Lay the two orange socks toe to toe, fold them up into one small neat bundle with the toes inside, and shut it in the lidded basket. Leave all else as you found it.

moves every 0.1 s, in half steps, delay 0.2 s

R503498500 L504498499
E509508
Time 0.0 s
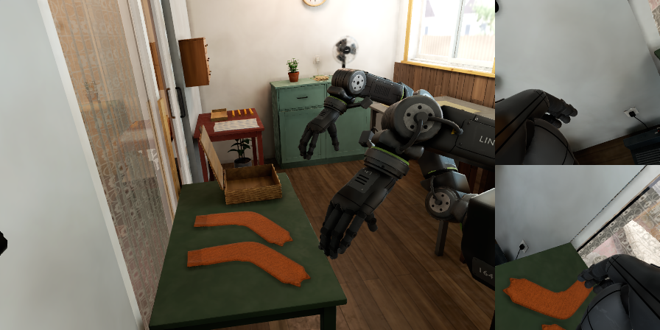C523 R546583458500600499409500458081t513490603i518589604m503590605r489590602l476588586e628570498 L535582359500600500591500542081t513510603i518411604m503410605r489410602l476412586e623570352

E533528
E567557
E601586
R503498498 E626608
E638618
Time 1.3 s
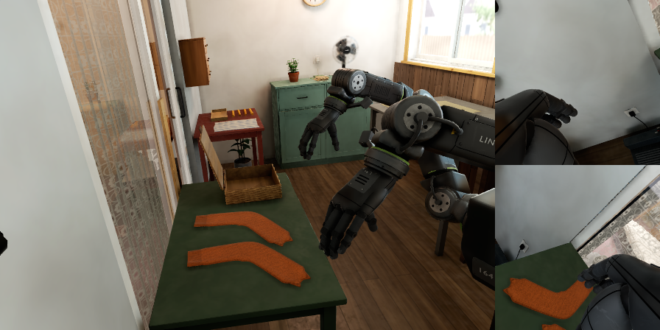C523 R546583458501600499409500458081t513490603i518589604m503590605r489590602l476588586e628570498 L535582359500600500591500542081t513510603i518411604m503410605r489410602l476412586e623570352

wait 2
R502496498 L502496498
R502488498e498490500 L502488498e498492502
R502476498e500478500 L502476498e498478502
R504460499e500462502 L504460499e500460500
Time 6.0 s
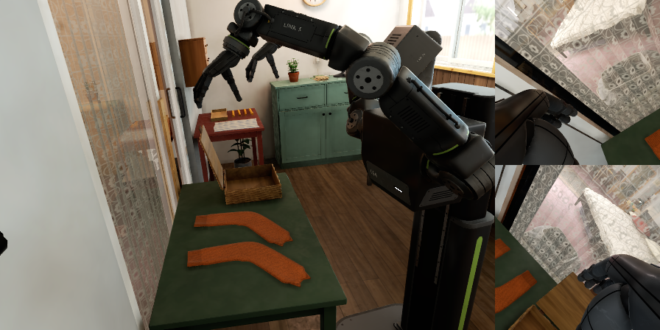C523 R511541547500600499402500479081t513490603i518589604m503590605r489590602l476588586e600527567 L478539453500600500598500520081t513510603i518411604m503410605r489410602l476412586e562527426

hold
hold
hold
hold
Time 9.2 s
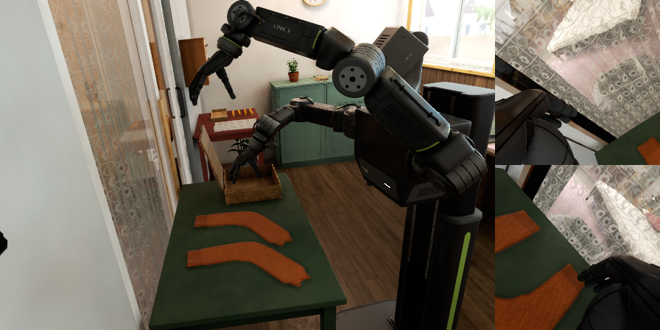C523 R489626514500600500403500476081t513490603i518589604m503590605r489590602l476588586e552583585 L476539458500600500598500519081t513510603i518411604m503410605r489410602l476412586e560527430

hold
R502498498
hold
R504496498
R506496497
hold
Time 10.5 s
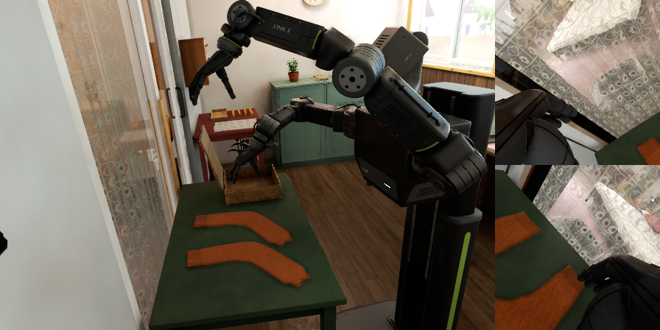C523 R490625514500600500403500476081t513490603i518589604m503589605r489590602l476588586e552583585 L476539458500600500598500519081t513510603i518411604m503411605r489410602l476412586e560527430

R425524491500512498500t500512500i500489500m500488500r500488500l501491504 L533582511502528502500t500488500i500511500m500512500r500512500l501509504e520472410
R397534489500518498500t500506500i500498500m500496500r500495500 L544612516502540502500t500489500i500511500m500512500r500512500l501508502e508488389
R377544489502522498500t500511500i500496500m500497500r500495500l500494501 L554636523502548502500t500496500i500501500m500501500r500506500e491510378
R371554490502522498500t500502500i500499500m500498500r500498500l500496501 L561654529502556504500t501483498i500508499m500505499r500504500l500506500e482524387
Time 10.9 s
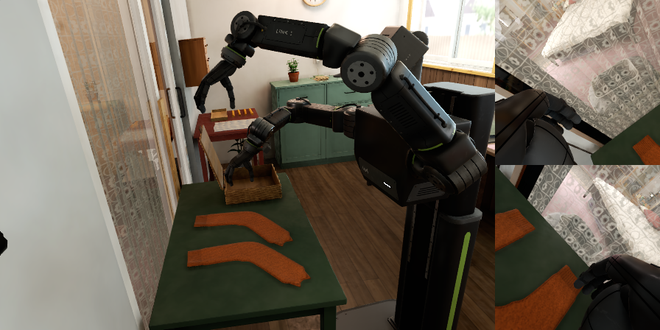C523 R481628513502600500402502481058t513504605i518574606m503575605r490575602l477577591e544584580 L479549460499600500600501508057t513496605i518427606m503426605r490426602l477423591e564522417

R377562491502520500500t500503500i500497500m500495500r500496500l500497500 L565664530502558504500t500497500i500503500m500503500r500502500e480532407
R397570493502516500500t500502500i500500499m500499500 L567670530502560502500t500489499i500507500m500506500e471540426
R417572495502512502500t501518498i500492500m500496500 L569672530502560502500t499504500i500499500m500501500e458556437
R443570495500508502500t500500499i500499500m500498500 L567674530504560502500e452562452
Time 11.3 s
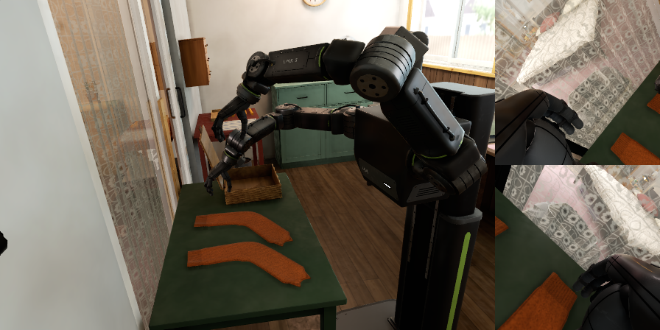C523 R460637512504600500400504493050t513509605i518572606m503571605r490571602l477572592e532588568 L487575464497600501597503478040t513485604i518433605m503432605r490431602l477430591e561526400

R464564497t500496500i500499500 L565676528504560502500e442578459
R482550498 L565674528502560502500e437590470
R492534499 L565672526502560502500e434598480
R498518498 L563668526502554502500
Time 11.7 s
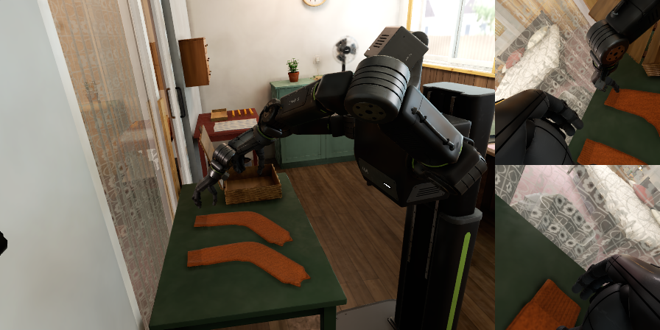C523 R450648511504600500400504497044t513513604i518569605m503569605r490570602l477571592e528591563 L496600469496600503587505450043t512488604i518433605m503432605r490432602l477431591e556533394

Rt500499500 L558660525502548502500e439620487
L552648521502538502500e444634485
L544632518502530502500e455632490
L533608513
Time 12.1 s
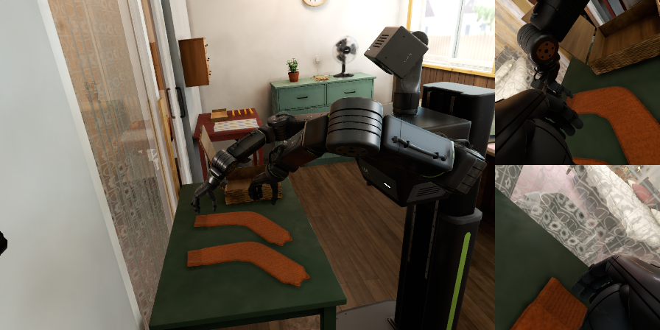C523 R449652511503600500400503498047t513510604i518569605m503569605r490570602l477571592e528593561 L507631474496600505564506424044t512488604i518432605m503432605r490432602l477431591e543555391

L525584510500510500500
L517558507
L512538503
L508520501
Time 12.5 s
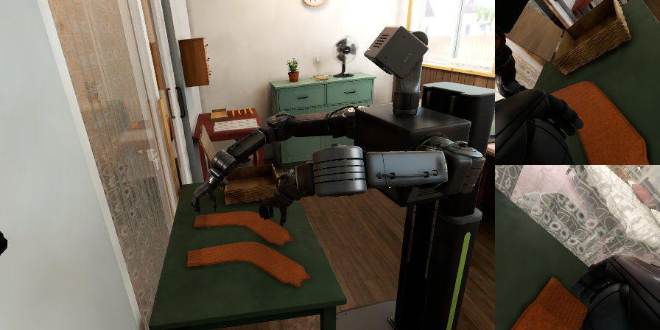C523 R449652511503600500400503498047t513510604i518569605m503569605r490570602l477571592e528593561 L512649477496600506556507417044t512488604i518432605m503432605r490432602l477431591e538571390

hold
hold
hold
hold
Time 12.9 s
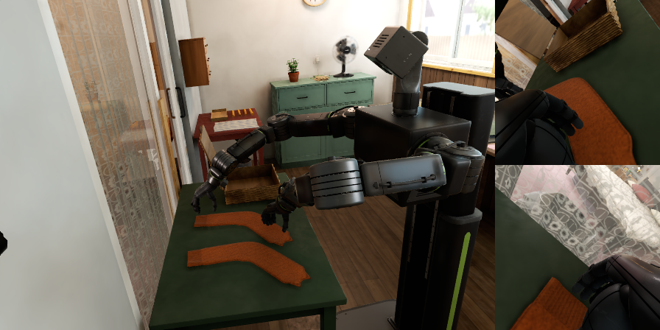C523 R449652511503600500400503498047t513510604i518569605m503569605r490570602l477571592e528593561 L513652477496600506555507417044t512488604i518432605m503432605r490432602l477431591e538574390

hold
hold
L504498498
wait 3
R502508500 L502508498
R504518500 L502518498
R504532502 L502534498
R504542502 L502542498
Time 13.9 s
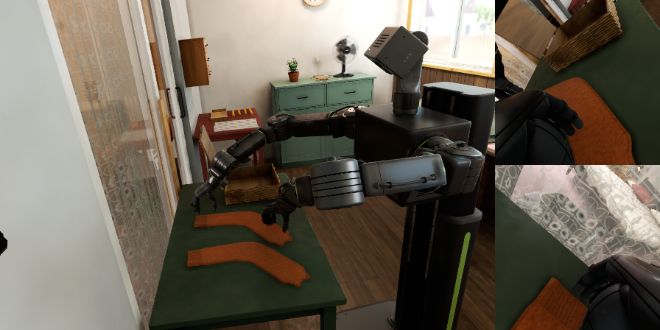C523 R449653511503600500400503498047t513510604i518569605m503569605r490570602l477571592e528594561 L513653477496600506555507417044t512488604i518432605m503432605r490432602l477431591e538575390

R504542502 L502544498
R504538502 L502538498
R504528500 L504530498
R504520500 L502520500
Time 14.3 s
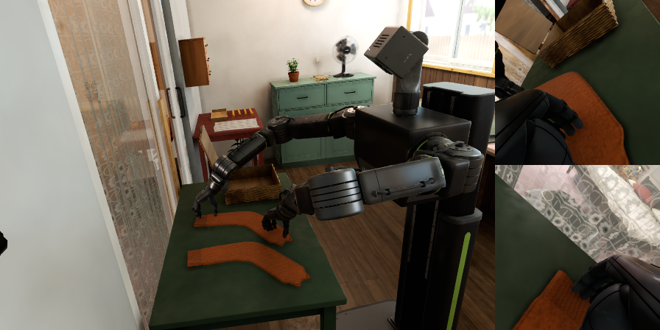C523 R449660512503600500400503497047t513510604i518569605m503569605r490570602l477571592e528597560 L513660477497600506555507417044t512488604i518432605m503432605r490432602l477431591e538582390

L502512500
Lt501501501
L502508498
Ri500499500
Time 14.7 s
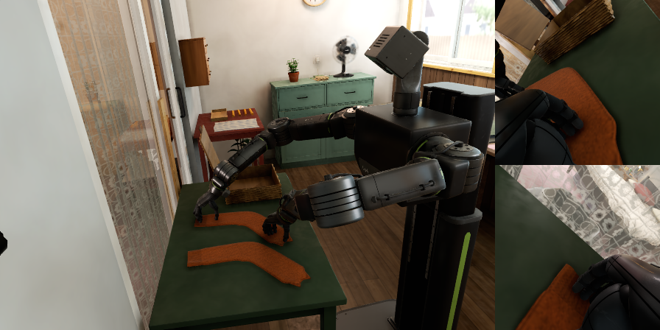C523 R450662512503600500400503498047t513510604i518570605m503570605r490570602l477571592e528598560 L513662477496600506555507417044t512488604i518432605m503432605r490432602l477431591e537583390

hold
Lt502502501
L502508498502500502500
Rt500505500i500495500m500495500r500495500l500495500 L500508500t501496500i500505500m500505500r500505500l500506500
R504504500
R506504499t500505500i500495500r500495500l500496500 L498508504i500505500r500505500l500506500
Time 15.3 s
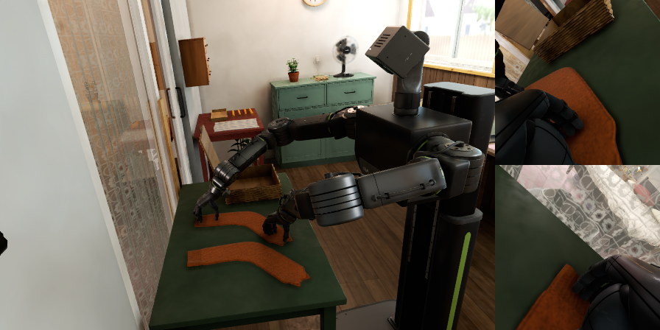C523 R449663512502600500400502498047t513510604i518569605m503569605r490570602l477571592e528598560 L513662477496600505555506417043t512488605i518432605m503432605r490432602l477431591e537583390

R510502499t500504500i500495500m500496500r500495500l500496500 L495508507t501495500i500505500m500504500r500505500l500506500
R510502501t500504500i500495500m500496500r500495500l500496500 L495508509i500505500m500504500r500505500l500506500
R510502501t500504500m500496500r500495500l500496500 L493508509504500502500t501500500i500505500m500504500r500505500l500505500e502530498
R510502501t500504500i500495500m500496500r500495500l500496500 L493508509i500505500m500504500r500505500l500505500e503532492
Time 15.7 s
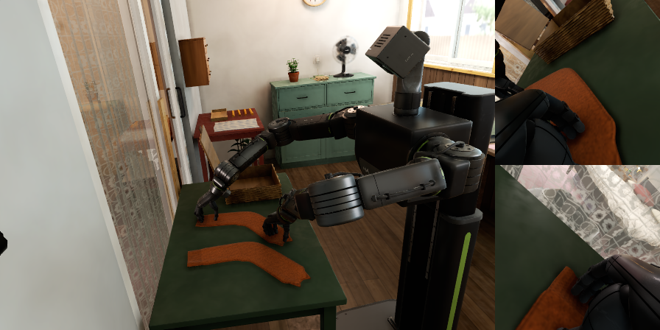C523 R450663512502600500400503498037t513515605i517565605m503564605r490564602l477565592e528598560 L513662477496600505555506417038t511488604i518439605m503438605r490438602l477438591e537583391

R510502499t500504500m500496500r500495500l500495500 L493508509504500504500i500505500m500504500r500505500l500505500e503530492
R510502499t500504500i500496500m500496500r500495500l500495500 L495508509504500504500t501498500i500505500m500504500r500505500l500505500
R510502499t500504500i500496500m500496501r500495500l500495500 L495508509504500504500i500505500m500504500r500505500l500504500
R510502501t500504500i500496500m500496500r500495500l500495500 L495508509t501496500i500505500m500504500r500505500l500504500
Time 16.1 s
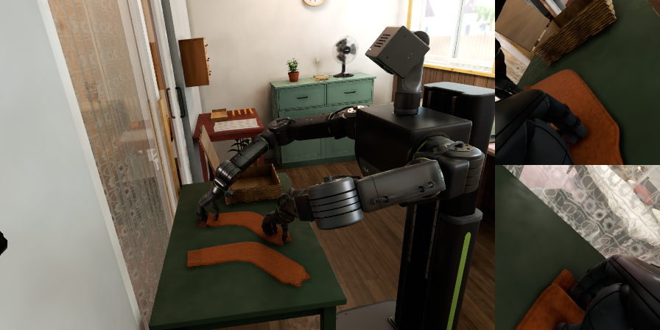C523 R452663512503600500400503498026t513520605i517560605m503559605r490556602l477559592e529598561 L512662479496600506555507417036t512493604i518446605m503444605r490445602l477446591e537585391

R510502501t500504500i500496500m500496500r500494500l500495500 L495508509504500504500i500505500m500504500r500505500l500504500
R510502501t500504500i500496500m500495500r500494500l500495500 L495508509506500503500i500505500m500504500r500505500l500504500
R510502499t500505500i500496500r500494500l500495500 L495508509i500505500m500504500r500506500l500505500
R510502499t500505500i500496500m500495500r500494500l500495500 L495506509i500506500m500504501r500506500l500505500
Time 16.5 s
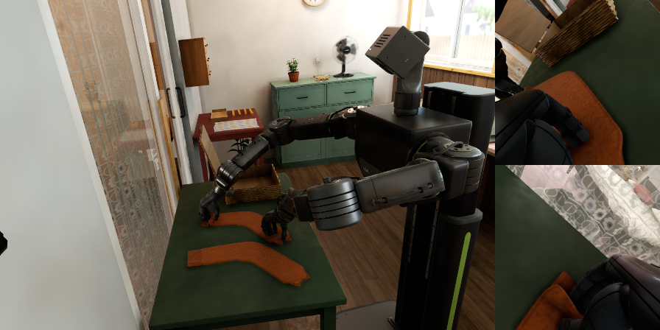C523 R453663512503600500400503498018t513524605i517556605m503554605r490551602l477553592e529598562 L511662480495600507555508417033t511495604i518451605m503448605r490451602l477451592e537586392

R508500499t500505500i500495500m500495500r500494500l500494500 L495506509i500506499m500504500r500506500l500505500
R508500501t500505500i500495500m500495500r500494500l500494500 L495506509504500504500i500506499m500505500r500506500l500505500
R508498501t500505500i500495500m500495500r500495499l500494500 L495504509i500504499m500506500
R508498501t500506500i500495500m500495500l501495500 L495504507m500505500
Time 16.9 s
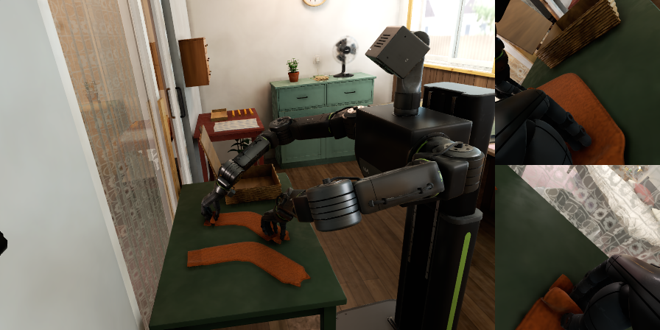C523 R454663512503600500400503497006t513530605i517550605m503548605r489542603l476546592e530598563 L510662481495600508555510417026t512494604i518459605m504454605r489459603l476457592e537587393

R508498499t500507500i500494500m500494500 L497504506504500502500m500506500
Rt500508499i500493499m500494499 L498504504504500502500t501484500i499504499m500502499
Rt500504499i500491498m500493499 Lt503469495i498511495m500505497
Rt501515496i500491497m500493497 Lt505457486i497517490m501509494
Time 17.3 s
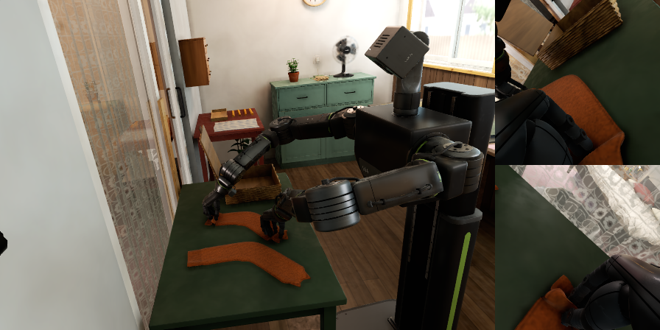C523 R455662512503600500400503498002t513532606i518547607m503545607r489538602l477540592e530598564 L510662483494599509555511417020t512493604i518462604m503460606r489462603l476460592e537587393

Rt503530488i498484493m501490495 Lt505463483i498514491m501511494
Rt505544477i497478489m502487492 Lt504466484m501508496
Rt507547473i495477488m502485492
Lt505466483
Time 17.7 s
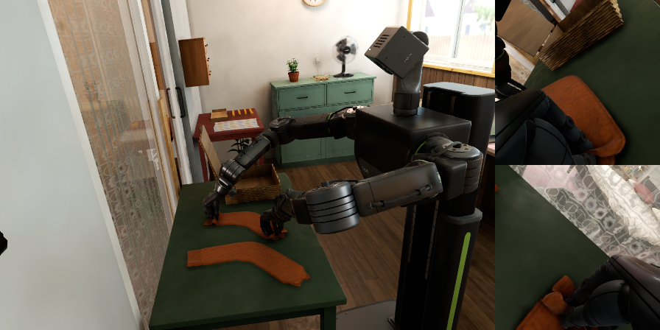C523 R455662512503600500400503498000t512531607i520541605m502543607r489538602l477540592e530597564 L509662483493599510555512417000t513476603i517465603m504466603r490462603l477460592e537589393

R502496500 L502496500
R504486502 L502486500500500500500
R504470502 L502470502498500498500
R504452504m501484491 L504452504496500496500t505466483
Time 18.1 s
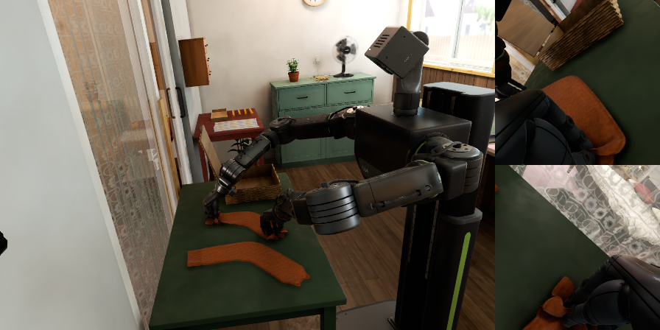C523 R455662512503600500400503498000t511532606i519542605m504543607r489538602l477540592e530597564 L509662483493599510555512417000t513475603i517465603m504465603r490462603l477460592e537589393

R506444503 L507444505494500497500
R506448503 L507450505494500497500
R504462502 L504462504
R502478500
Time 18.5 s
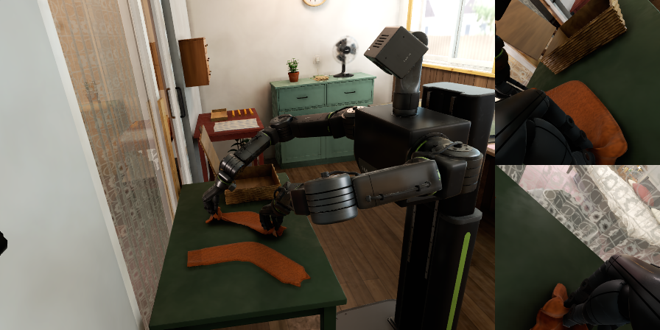C523 R456656513503600500400503498000t511532606i519542605m503543607r489538602l477540592e531595566 L510656484495600508555510417000t513474603i517464603m504465603r490462603l477460592e536582394

R502490500e496492496
Re496492496 L502496498
hold
hold
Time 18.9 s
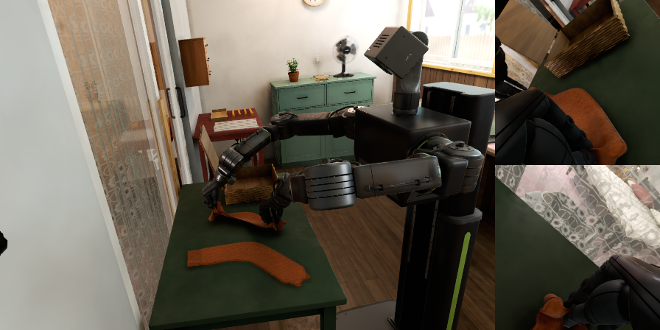C523 R456651513503600500400503497000t511532606i519542606m503543607r489538602l477540592e531593566 L510651484496600506555507417000t513474603i517464603m504465603r490462603l477460592e536577395

hold
R503498486500500502500 L503500488498498498500
R505498469501498506500 L506498473496498496500
R507498441499496512500 L508498451491496493500e510484473
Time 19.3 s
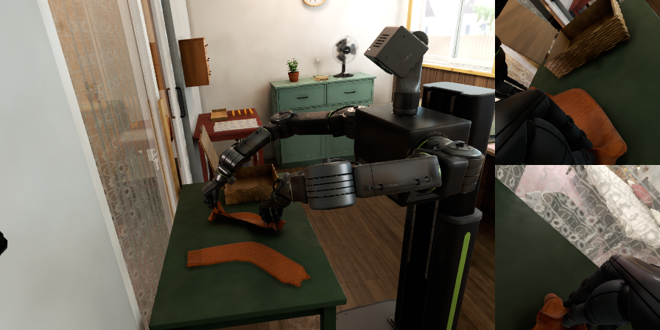C523 R456651513503600500400503498000t511532606i519542606m503543607r489538602l477540592e531592566 L510651484496600506555507417000t513474603i517464603m504465603r490462603l477460592e536577395

R511496417500494518500 L512498433487494489500e515480461
R511496399498492520500 L513498417483492487500
R512496388498492522500 L516496408481492486500
R512496386498492524500 L515496404481492486500
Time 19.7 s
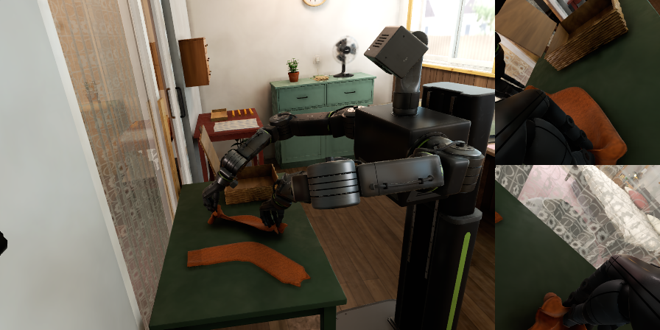C523 R456651504497600500400497495000t511532606i519542606m503543607r489538602l477540592e528594562 L511651476500600501558501418000t513474603i517464603m504465603r490462603l477460592e538574389

R514498384498492524500e468522439 L515496404481492486500
R514496384496490524500e470520436 L515498402481492486500
R514498384496490524500e469522426 L515500402481492486500
R510502389498490522500e473526424 L512502407483492486500
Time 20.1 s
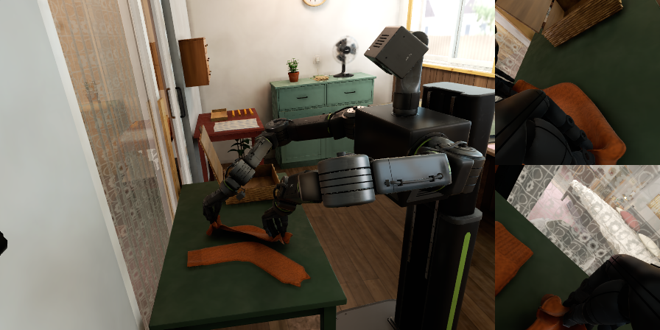C523 R458651485484599499402484491000t511533606i519542606m503543608r489538602l477540592e523598553 L513651460508599491561488422000t513474603i517464603m504465603r490462603l477460592e543568381

R507510397498492518500e477528424 L508508413485492487500
R500522414e481526427 L501522424
R496532430500498504500 L496532436496498498500e520526458
R492538453501498490500 L494540454507498507500e522550452
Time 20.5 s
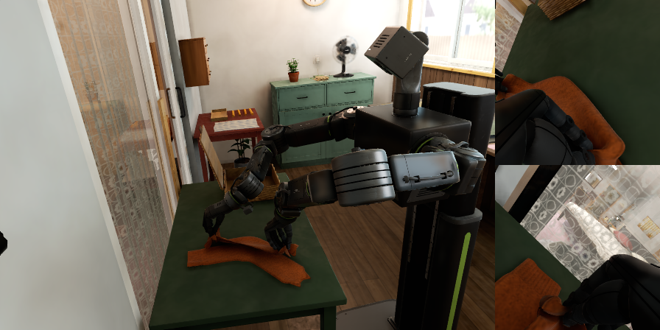C523 R459652467472596497405472486000t511533606i519542606m503543608r489538602l477540592e519602541 L515651445516597482563476426000t513474603i517464603m504465603r490462603l477460592e547565375

R491540469502500480500 L495540468515500515500e527560445
R493532485504500476500 L500534482518500516500e526554453
R495522494504500478500 L503524492516500517500e521542466
R500512498 L504514498511500511500
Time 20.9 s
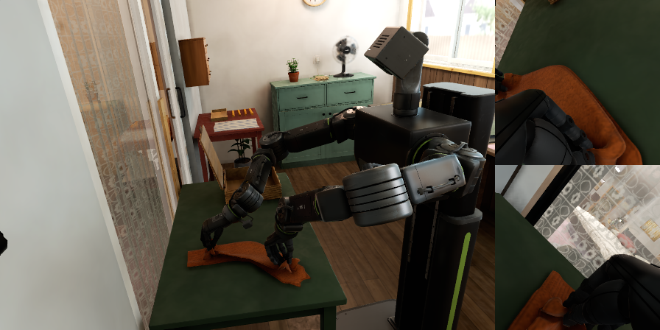C523 R457658459478598497404478485000t511533606i519542606m503543608r489538602l477540592e518604532 L514658437513598486564481426000t513474603i517464603m504465603r490462603l477460592e551573366

R500504502
hold
hold
hold
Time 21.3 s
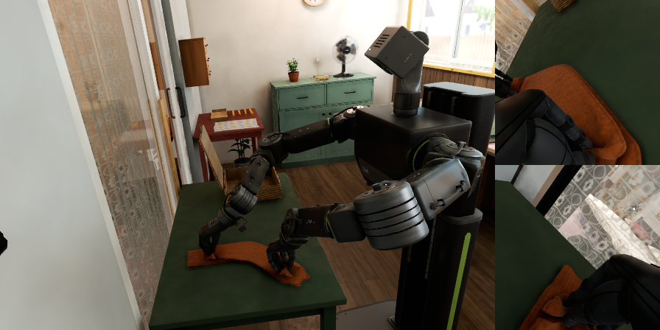C523 R457660458486599499402486485000t511533606i519542606m503543608r489538602l477540592e517603531 L514660436507599492565490425000t513474603i517464603m504465603r490462603l477460592e553577364

hold
hold
R502500504 L502498504
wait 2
R502500502 L502500502
hold
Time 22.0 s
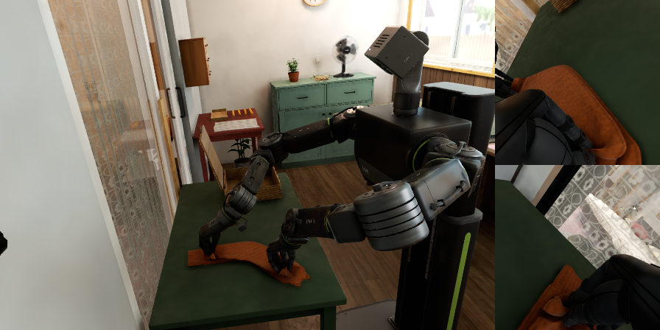C523 R457661459486599499402486485000t511533606i519542606m503543608r489538602l477540592e517603531 L514660437507599492565490425000t513474603i517464603m504465603r490462603l477460592e553577364

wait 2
R500500500501500490500t508543477i496479489m502486492r500501501l499501500 L502498500507500505500t504468485i498515491m501506497r500498500l500499500
R498500500502500482500t504526489i498492496m501498497r499509502l498507501 L504498498515500513500t502480493i500501499m499493501r499493500l497492502
R496500500504500474500t502500498i500513501m500515499r498522502l497523502 L506498495522500518500t500503500i501480503m499478503r498477502l497479502
R496500500505500471500t502478499i500525500m501526500r500527500l500528500 L508500495522502518500t500519501i501471502m500466503r499473501l500472500
R494500501t502472499i499525499m501522498r500518499 L507500493515502515500t500525502i500470500m501475501r500477499
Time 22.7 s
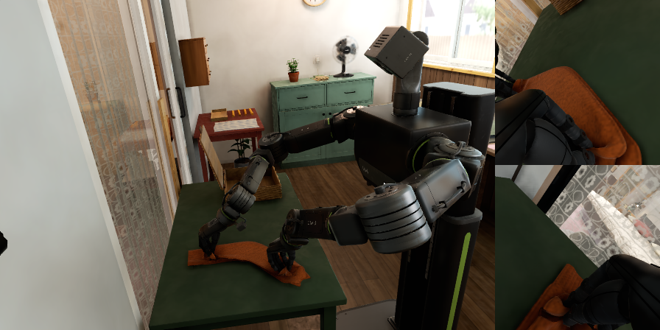C523 R457661459490600499402490485000t511533606i519543606m502544607r489541603l476542592e517603530 L514660437504600495565494425000t513473603i518462604m503463604r489460602l476458592e554578362

R494498499t501476499i499517498r502508498 L508500495509500507500t500516501i499482499m501487499r502488498l502488498
R494498501500500496500t500490499i499506499r501506499l501505499 L510500495i499493499m500495498r501494499l502494499
R494498501t500498500i500501500m500501500 L510500495m500497499
R494498501i500499500 L510500495
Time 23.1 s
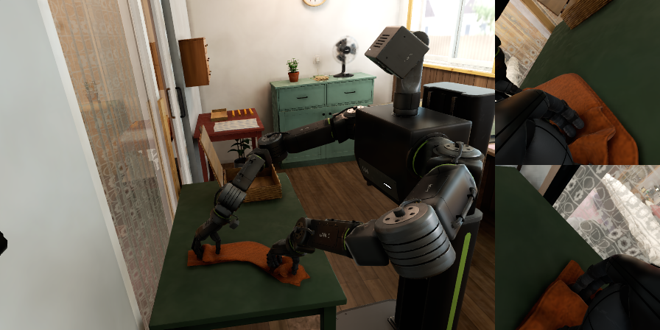C523 R456661458503600501401503485048t513509604i518570605m504570605r489566602l476569592e516602526 L514660436495600505565507424049t513492605i518430605m503432606r489431602l476429592e561584356

R494498499i500499500 L510500495
R492498499 L508498495
R492500499 L508498495
R494500501 L508498495
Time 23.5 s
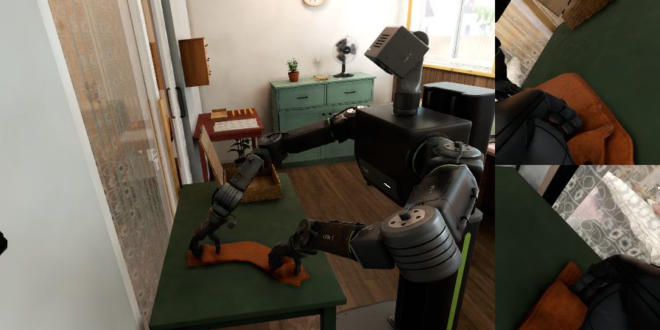C523 R455661458504600501401504485048t513509605i518570605m504570605r489570602l477572592e516602525 L516661435495600506565507424051t513493605i518429605m503429605r489429602l477427592e562585355

R494500501 L510500495
R494498501 L509500493
R494498501 L509500493
R494498501 L507500493
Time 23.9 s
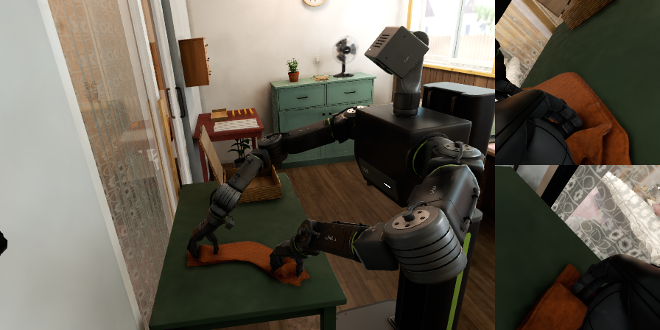C523 R453661458504600501401504485048t513509605i518569605m504570605r489570602l477572592e516602524 L517660434495600506565507424051t513493605i518429605m503429605r489429602l477427592e563585354

R494498501 L508498495
R494496501 L508500495
R494490499 L508502497
R496476500 L508508497
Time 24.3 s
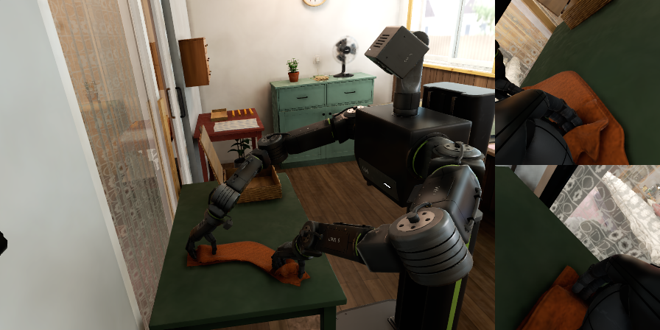C523 R452661458504600501401504485048t513509605i518569605m504570605r489570602l477572592e516602523 L518661433495600506565507424051t513493605i518429605m503429605r489429602l477427592e565584353

R498464500 L506512499
R502458502 L504512500
R502462500 L502510500
L502510500
